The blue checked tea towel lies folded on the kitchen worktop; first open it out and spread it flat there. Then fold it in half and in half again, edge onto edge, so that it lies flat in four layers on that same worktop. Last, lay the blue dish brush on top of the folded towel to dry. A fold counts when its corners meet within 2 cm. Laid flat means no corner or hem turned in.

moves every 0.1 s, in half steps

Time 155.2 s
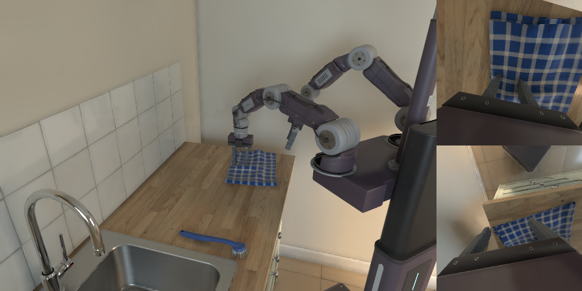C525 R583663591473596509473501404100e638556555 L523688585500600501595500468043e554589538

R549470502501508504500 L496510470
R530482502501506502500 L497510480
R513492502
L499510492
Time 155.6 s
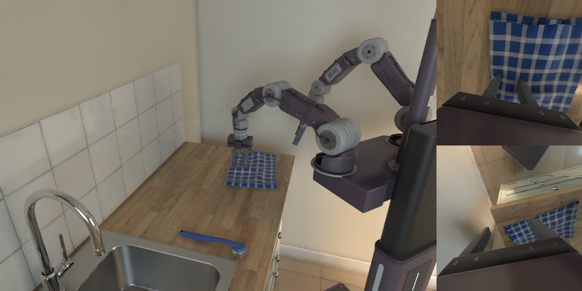C525 R590659592471595511468501405100e644551553 L523688581500600501595500468043e554586537

hold
hold
L499500492
L502490493498500501509
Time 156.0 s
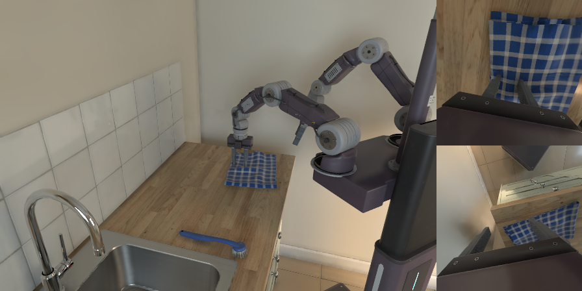C525 R590659592472595511468501405100e644551553 L522688581500600501595500468043e554586536

L511470507
L525450523500500500529
L544444542502500499500
R506498498 L558444558504500499521
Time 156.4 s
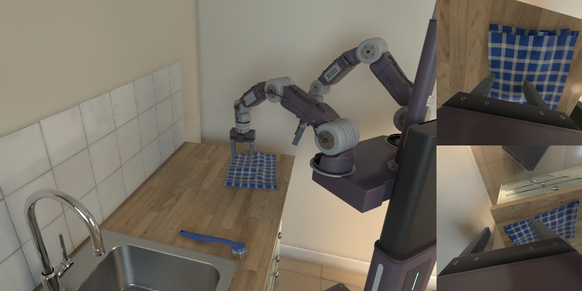C525 R590659592472595511468502405100e644551553 L527680586500600501595500468072e557582537

L565448564
L562454563502500499507
L549466549504500499500
L531478529
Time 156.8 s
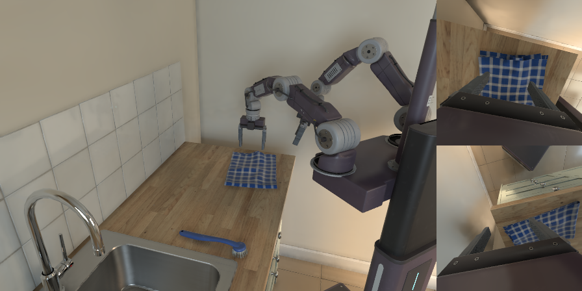C525 R590659592472595511468502405100e644550553 L539671599501600503595500468100e565583542

L515488512
L505496502
hold
hold
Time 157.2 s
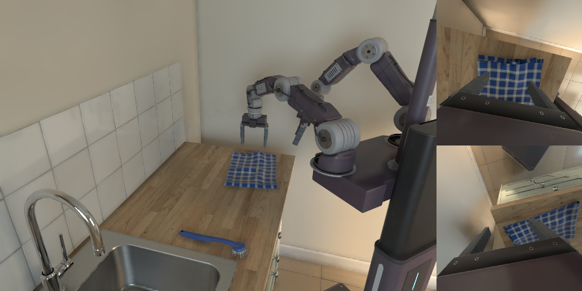C525 R590659592472595511468502405100e644550553 L541669601501600504595500468100e566583542

hold
R490506508501496502489 L494506500504500499490
R477516519499490503460 L482518504509500497462
R456530532499484503460 L467536509517500494500
R438542547501480504460 L456550513523500492473
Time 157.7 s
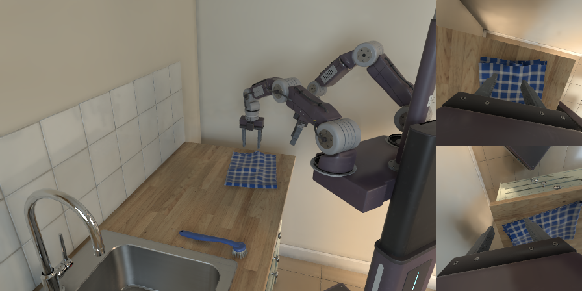C525 R585663596470595508475500403064e640556557 L537673602503599510595500468062e562585541

R429548552501476504464 L455556516523500494500
R429550552501476504460 L464554512520500495497
R439548543501482504470 L479544507
R450548532503490503487 L492532501
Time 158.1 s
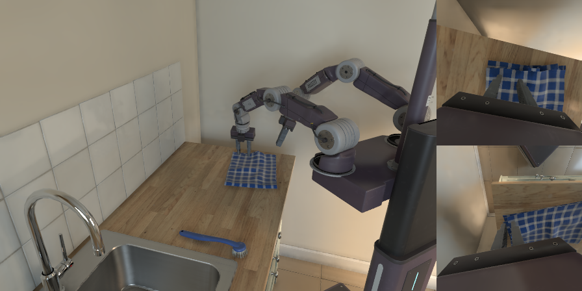C525 R570673606468595503490500400012e631574567 L529685605508597522595500468040e556593540

R459544523503496503500 L501522497503500501500
R465540516501498504495 L503514497
R474530511 L503508497
R484522508 L504510499
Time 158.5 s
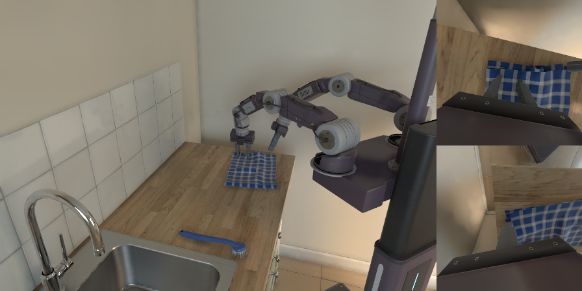C525 R563682610467594503493500400000e627588570 L529688605507597524595501468040e555595540

R491510505
L503512497
hold
hold
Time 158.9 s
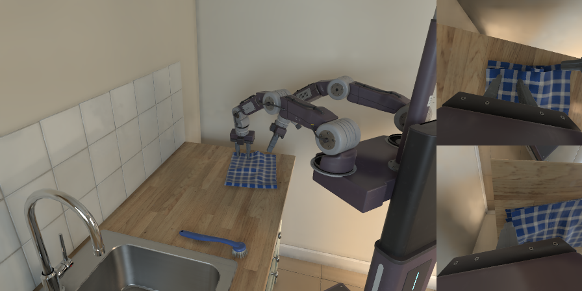C525 R562683611466594503493501400000e626590570 L529688605507597524595501468040e555595540

hold
hold
hold
R501498502
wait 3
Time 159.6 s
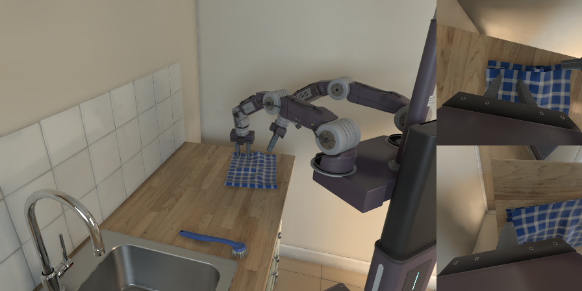C525 R562683611466594503493501400000e626591570 L529688605507597524595501468040e555595540

R498504501
R495508504
R494512506
R493514509
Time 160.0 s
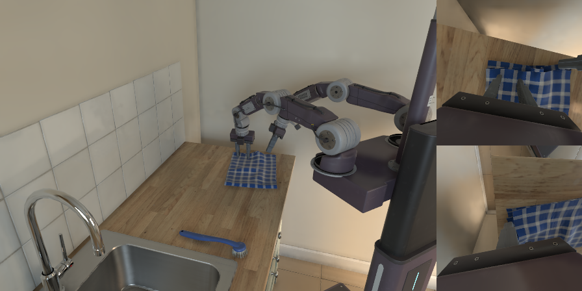C525 R561685612466594503493501400000e626594570 L529688605507597524595501468040e555595540

R494514506
R497512503
R501508502
R500506500
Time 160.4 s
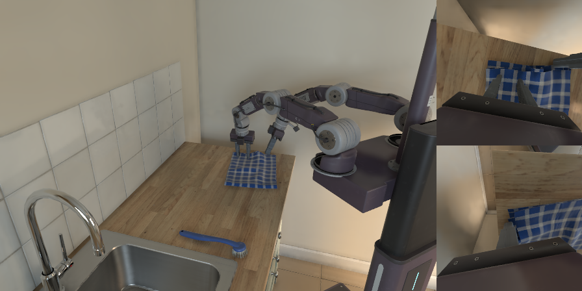C525 R560687613466594503493501400000e625598571 L529688605507597524595501468040e555595540

hold
hold
hold
R504504499
R510504499
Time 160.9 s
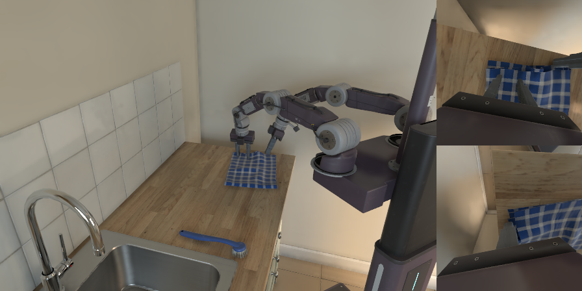C525 R560687613466594503493501400000e625598571 L529688605507597524595501468040e555595540

R516504497
R521504495
R523504494
R525504491
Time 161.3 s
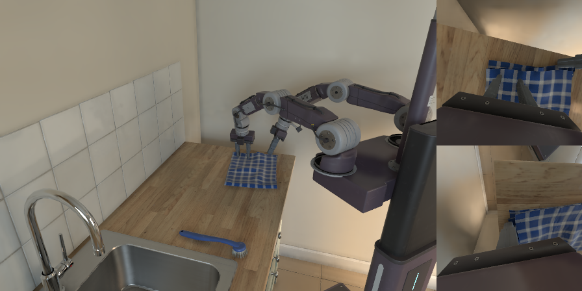C525 R563687612466594504492501400000e627593571 L529688605507597524595501468040e555595540

R521504493
R515504495
R509504497
hold
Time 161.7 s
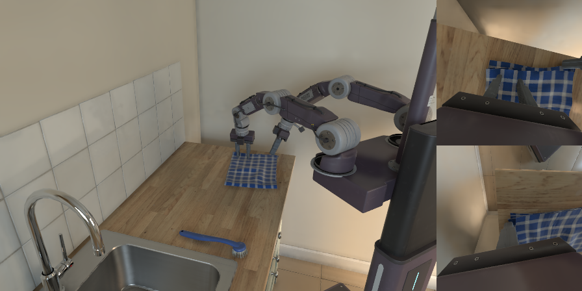C525 R566687612466594504492501400000e628590571 L529688605507597524595501468040e555595540

hold
R504496499 L503502497
R503488497499500498510 L503492497498500501503
R506468492 L503476490
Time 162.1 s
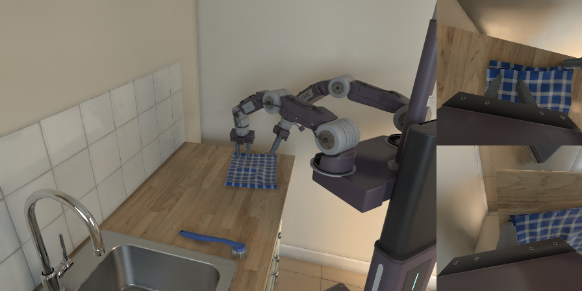C525 R566686612466594503492501400000e628589571 L529687605507597523595500468040e555595540

R511448482502500499534 L506456481500500500513
R516434467 L508444457
R519432457500500500510 L513444434500500500513
R517446462 L515450416
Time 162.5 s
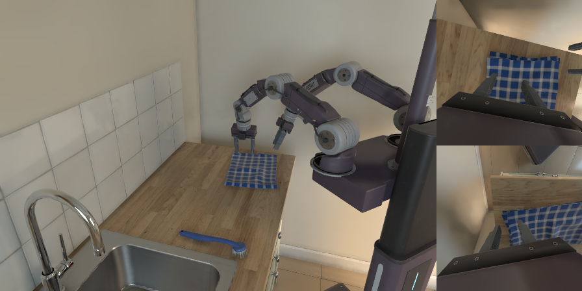C525 R569673605466594504492502400044e630575566 L530676595507597524595501468066e556579535

R512466475 L517456409496502499515
R507484489 L515466404488502502500
L516478399480500505514
L515488397475500507500
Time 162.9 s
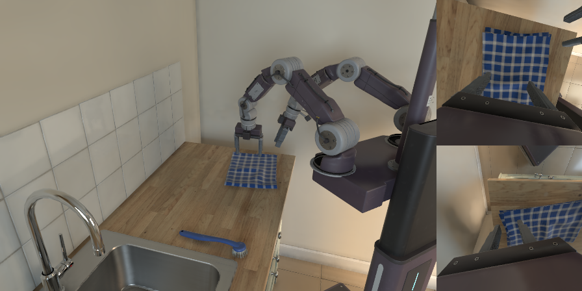C525 R570670603467594504492501400044e632570564 L533670574505599515595501468095e559563526

R504500499 L517492403471500508505
L514496425475500509500
L508498451483500506500
L504498475
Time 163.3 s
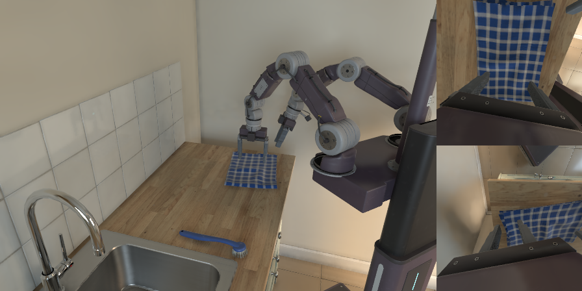C525 R570670603467594504492501400044e632570564 L535669561500600502595501468100e562557522

hold
L503500497
L504500499498500501500
hold
